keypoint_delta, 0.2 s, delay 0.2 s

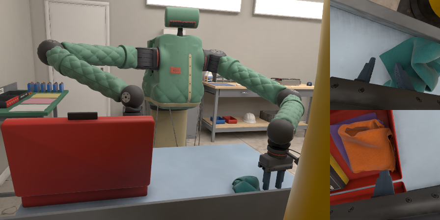R -108 368 865, 3 99 -14, 98 0 21, 0. L 407 455 810, 0 100 0, -95 0 -31, 46. Base. Camera 504, 1 22 97, 100 -4 0

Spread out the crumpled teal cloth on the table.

R500500500495500499504500501 L500505500499501500499501500 B500500500
